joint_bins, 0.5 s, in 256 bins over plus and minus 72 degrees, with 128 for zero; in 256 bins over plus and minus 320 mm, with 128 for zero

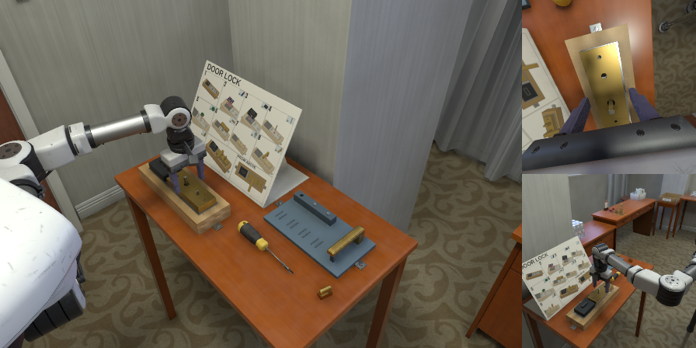R joints -63 92 88 101 88 91 73, 740 112 92, 0 0 -100, -94 35 0, 70. Torso joints 631. Base. Camera 79 -504 865, 65 38 -65, 48 -88 -4

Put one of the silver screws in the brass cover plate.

136 131 126 125 125 129 106 69 128 128 128 128
